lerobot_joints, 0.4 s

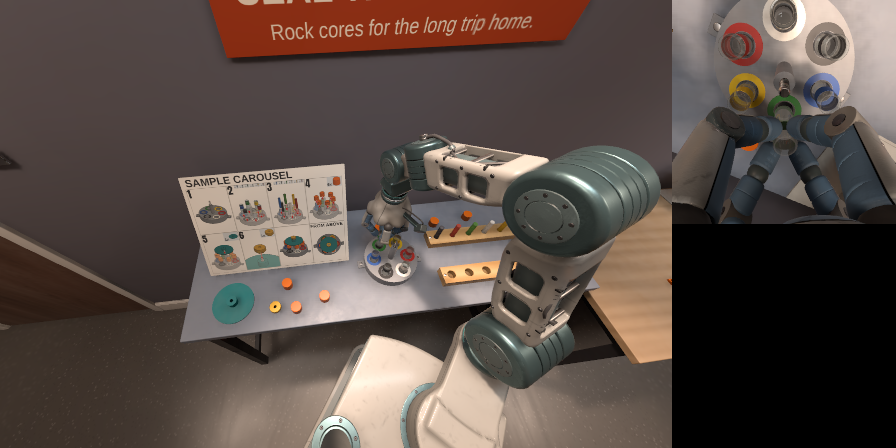R joints 5 -63 15 112 0 53 -54, 410 285 104, 0 0 -100, -38 92 0, 16, tips 0 -16 157, 17 0 157, 0 19 157, -18 0 157. Torso joints 552. Base. Head 31 55. Camera 2 200 713, 49 29 -82, 51 -86 0
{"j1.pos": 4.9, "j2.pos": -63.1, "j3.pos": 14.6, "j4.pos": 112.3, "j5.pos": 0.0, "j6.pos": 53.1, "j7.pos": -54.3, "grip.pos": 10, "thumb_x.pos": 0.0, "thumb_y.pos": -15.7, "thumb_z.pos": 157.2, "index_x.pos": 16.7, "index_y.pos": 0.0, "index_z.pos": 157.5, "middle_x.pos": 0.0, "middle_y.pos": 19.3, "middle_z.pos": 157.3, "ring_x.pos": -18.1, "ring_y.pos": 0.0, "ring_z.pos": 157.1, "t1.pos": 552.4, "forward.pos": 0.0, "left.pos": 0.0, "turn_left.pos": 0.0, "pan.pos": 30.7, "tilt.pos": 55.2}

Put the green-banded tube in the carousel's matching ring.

{"j1.pos": 5.0, "j2.pos": -63.3, "j3.pos": 17.1, "j4.pos": 113.8, "j5.pos": 0.0, "j6.pos": 49.1, "j7.pos": -54.2, "grip.pos": 1, "thumb_x.pos": 0.0, "thumb_y.pos": -6.6, "thumb_z.pos": 152.9, "index_x.pos": 2.1, "index_y.pos": 0.0, "index_z.pos": 149.6, "middle_x.pos": 0.0, "middle_y.pos": 4.7, "middle_z.pos": 150.1, "ring_x.pos": -2.7, "ring_y.pos": 0.0, "ring_z.pos": 149.3, "t1.pos": 552.4, "forward.pos": 0.0, "left.pos": 0.0, "turn_left.pos": 0.0, "pan.pos": 30.7, "tilt.pos": 55.2}
